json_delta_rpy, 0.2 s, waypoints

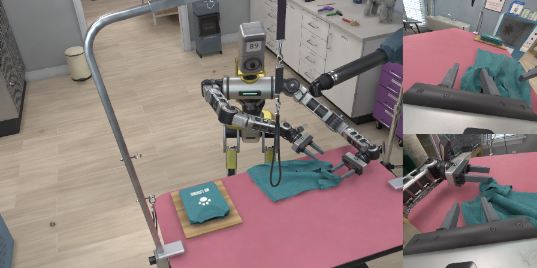R 441 330 970, 54 76 -35, 81 -58 0, 49. L 569 400 962, 56 -81 -17, -82 -57 0, 50. Base. Camera 2002 31 2189, -81 -13 -57, -11 99 -8

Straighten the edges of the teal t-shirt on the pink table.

{"right": {"position": {"x": -0.9, "y": 0.3, "z": 0.0}}, "left": {"position": {"x": -2.2, "y": 2.8, "z": -1.0}, "rotation": {"roll": 0.2, "pitch": 0.0, "yaw": 0.0}}, "base": {"forward": 0.0, "left": -0.1, "turn_left": 0.0}}
